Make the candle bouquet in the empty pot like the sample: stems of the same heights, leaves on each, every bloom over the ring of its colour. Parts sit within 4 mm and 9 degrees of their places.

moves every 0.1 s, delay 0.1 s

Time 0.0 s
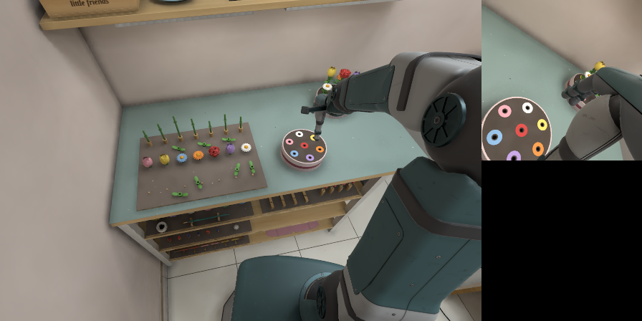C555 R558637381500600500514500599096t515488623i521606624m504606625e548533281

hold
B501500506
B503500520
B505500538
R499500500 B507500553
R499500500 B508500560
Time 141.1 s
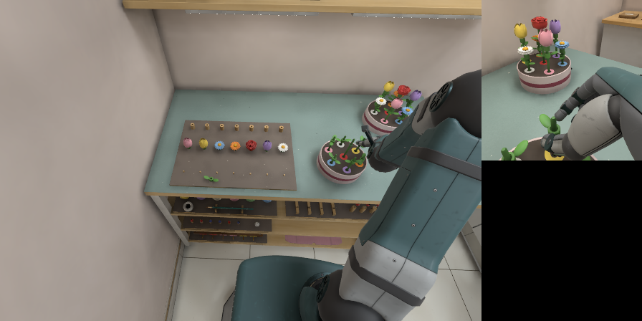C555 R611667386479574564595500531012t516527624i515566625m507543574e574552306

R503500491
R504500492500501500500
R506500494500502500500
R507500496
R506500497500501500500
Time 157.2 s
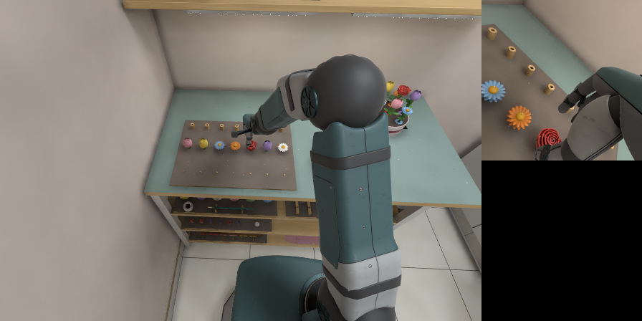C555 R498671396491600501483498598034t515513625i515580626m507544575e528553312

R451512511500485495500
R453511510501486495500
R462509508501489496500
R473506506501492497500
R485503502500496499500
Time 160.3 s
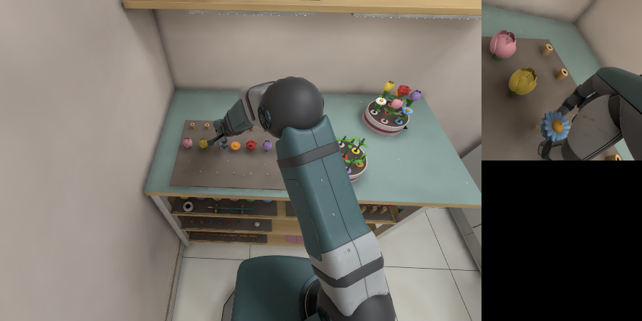C555 R483680399500600500463500593024t515519624i515573625m507544571e520561318

R549488488500508500500
R550489488499508500500
R551489488499509500500
R551489488500509500500
R552489488500509499500
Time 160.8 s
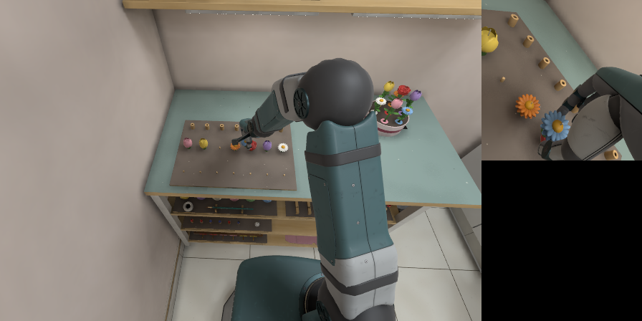C555 R509674392499600500478499598024t515519624i515573625m507544571e532551311

R552489488499509499500
R552488489499510500500
R552488488500511500500
R552489488500511500500
R552489488500511499500
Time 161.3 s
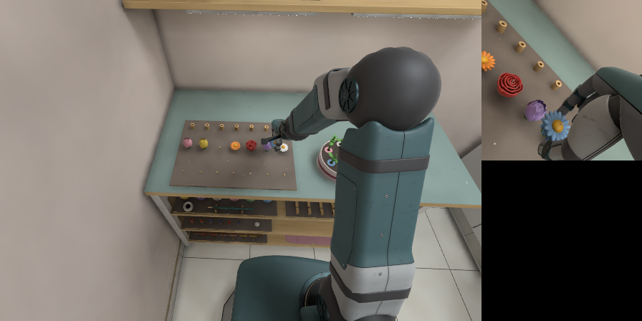C555 R535668385499600500497500600024t515519624i515573625m507544571e543544303

R552489488500511499500
R552489487499511500500
R552488487499512500500
R553489487500512500500
R552489488500511499500
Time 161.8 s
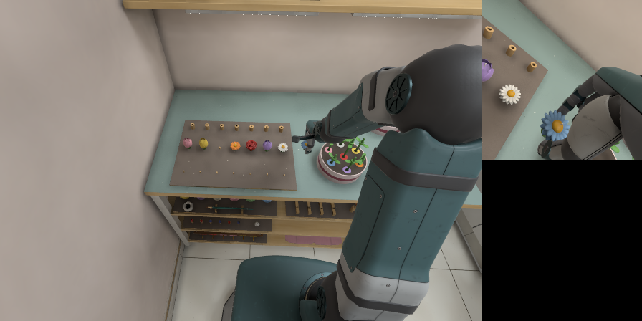C555 R562662379499600500518500598024t515519624i515573625m507544571e552539295

R551489488500511499500
R545490489500510500500
R535494491499508500500
R523497494500505499500
R511499497500502499500
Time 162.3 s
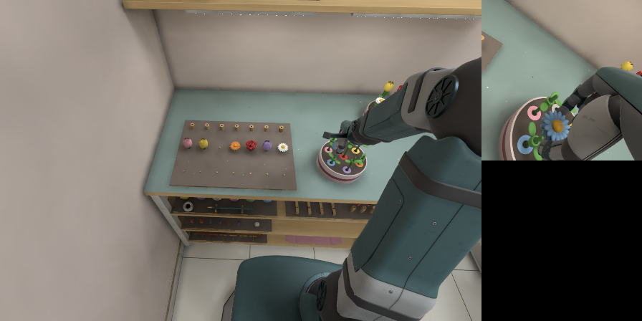C555 R584657373499600500535500594024t515519624i515573625m507544571e557538291

hold
hold
R501500500
hold
R499501500
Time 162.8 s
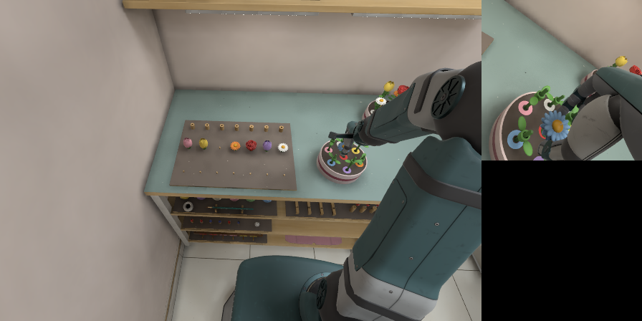C555 R585657373500600500536500593024t515519624i515573625m507544571e558538290

R496506501500499500500
R493511502500498500500
R494512502
R496511501
R498510501
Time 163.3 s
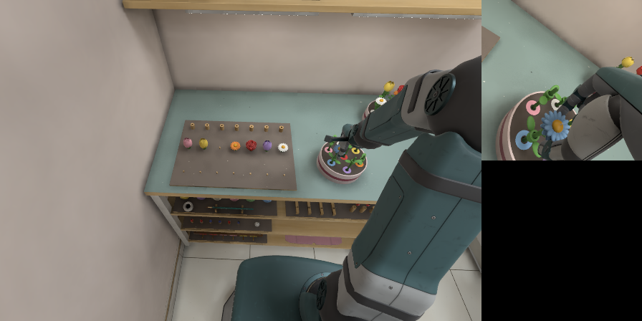C555 R583662373500600500534500594024t515519624i515573625m507544571e558540294

R499509500
R499508500
R498507499500499500500
hold
hold
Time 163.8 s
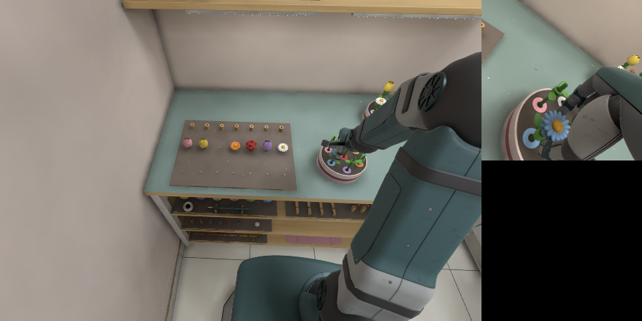C555 R582666373500600500534500594024t515519624i515573625m507544571e559541297

hold
R500500500t499501500i500499500
Rt500499500i500499500
Rt500498500i500502500
Rt500497500i500503500
Ri500503500
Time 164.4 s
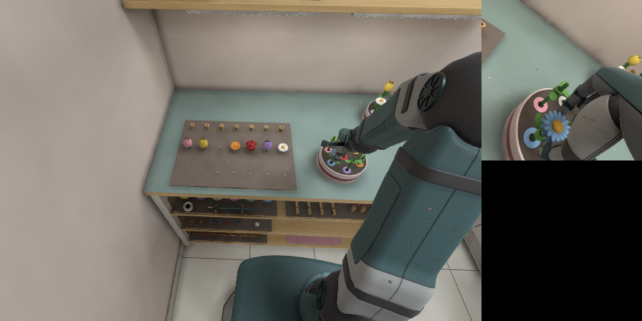C555 R582666373500600500534500594027t515517624i515574625m507544571e559541297

Ri500503500m500500501
Rm500500502
hold
R500494500
R499483500m500500501
R491480505500498500500
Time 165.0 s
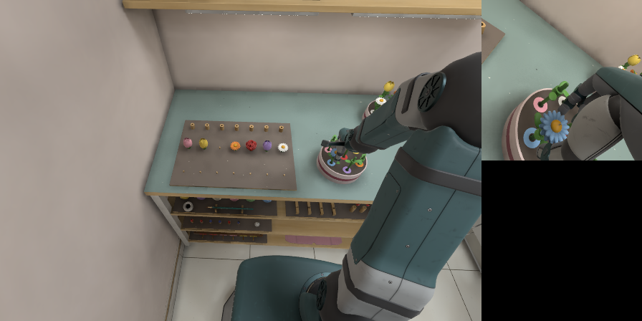C555 R582664373500600500534500594030t515516624i515577625m507544573e558540294

R478489513500494500500
R466502521500491500500t500497500i500503500
R458514526500490500500
R455520527500489500500t500498500
R453522527500489500500
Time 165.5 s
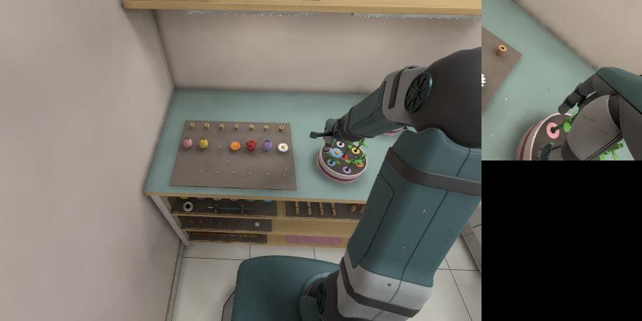C555 R567663383500600500520500598033t515514624i515580625m507544574e553543301

R453522527501490500500
R454522527501491501500
R459520523500492500500
R468516518500493500500
R479510511501496500500
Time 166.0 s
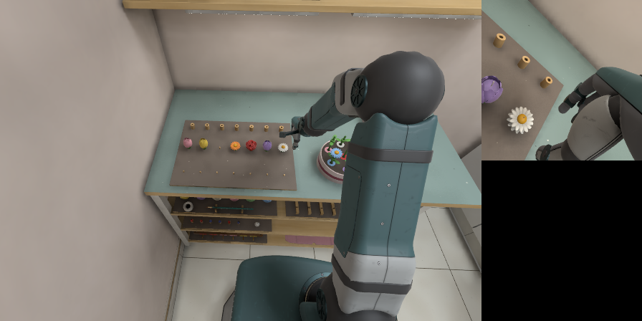C555 R545675396500600499503501600033t515513624i515580625m507544574e546553314

R490504504
R496500501
hold
hold
R500507500
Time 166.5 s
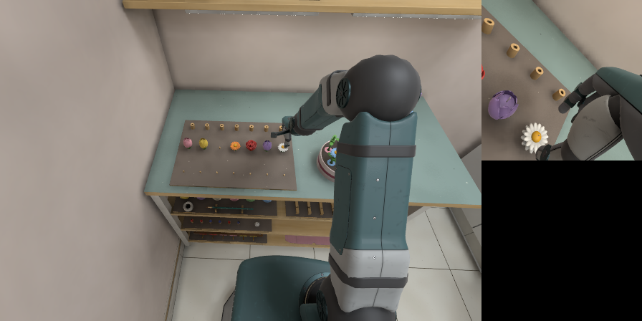C555 R541676398500600500500500600033t515513624i515580625m507544574e545554316

R500514499500500500500
R500521499
R500524500
R500521500
R500516500
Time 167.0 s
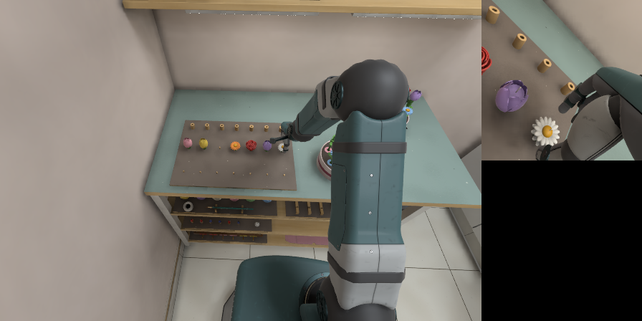C555 R541686398500600500500500600033t515513624i515580625m507544574e545560321

R500508500
hold
hold
Rt500506500i500495500
hold
Ri500495500
